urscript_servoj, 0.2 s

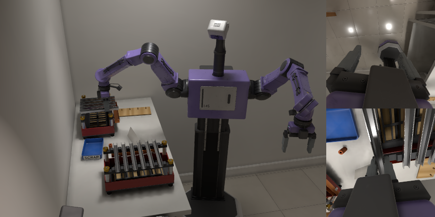R joints 155 19 -92 109 50 -67 -17, 94 -646 1064, 0 2 -100, -97 -26 -1, 19. L joints 141 18 17 64 5 -97 36, 602 301 1162, 0 0 -100, 0 -100 0, 94. Torso joints 783. Base. Camera 1822 -165 1975, -88 -7 -46, -8 100 -1
servoj([2.7010, 0.3373, -1.6013, 1.9100, 0.8670, -1.1727, -0.3010]) # right
rq_move(202) # right
servoj([2.4593, 0.3131, 0.2931, 1.1167, 0.0873, -1.6960, 0.6295]) # left
rq_move(0) # left
set_torso([0.783])
set_base([0.000, 0.000, 0.0000])

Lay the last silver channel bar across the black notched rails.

servoj([2.6877, 0.4079, -1.6696, 1.8473, 0.9068, -1.1973, -0.3697]) # right
rq_move(255) # right
servoj([2.4560, 0.3143, 0.2927, 1.1137, 0.0868, -1.6960, 0.6272]) # left
set_base([0.000, 0.000, 0.0002])
